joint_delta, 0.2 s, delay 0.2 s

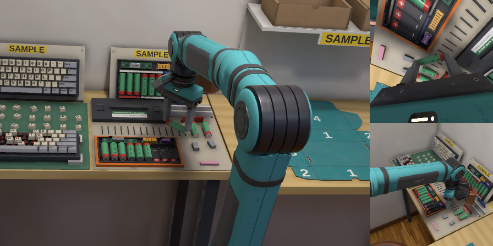R joints 15 -12 118 0 74 51, 506 -118 53, 0 0 -100, 91 41 0, 64. Camera -721 670 917, 72 -48 -51, -49 -86 12

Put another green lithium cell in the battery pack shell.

R466469526504501033490
